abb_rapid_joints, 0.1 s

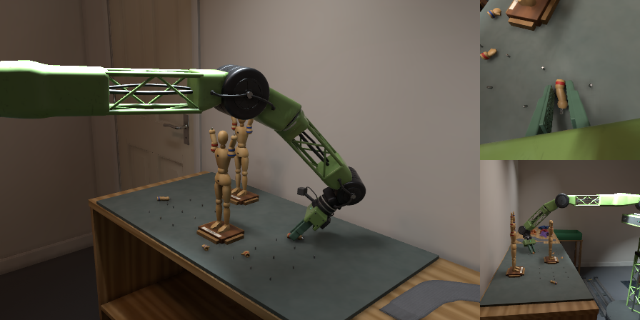R joints 17 87 48 24 80 -154, 975 -174 859, -37 54 -76, 82 57 0, 22. Torso joints 973. Base. Camera -25 -1043 1487, 64 72 -28, 75 -67 1
MoveAbsJ [16.8,87.5,47.7,24.5,79.7,-153.6], vmax, fine, tool0;
g_MoveTo 22.1;
Set_torso [972.5];
Set_base [0.0,0.0,0.0];

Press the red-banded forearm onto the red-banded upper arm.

MoveAbsJ [16.8,87.7,47.4,24.5,79.6,-153.6], vmax, fine, tool0;
Set_base [0.0,-0.2,0.0];
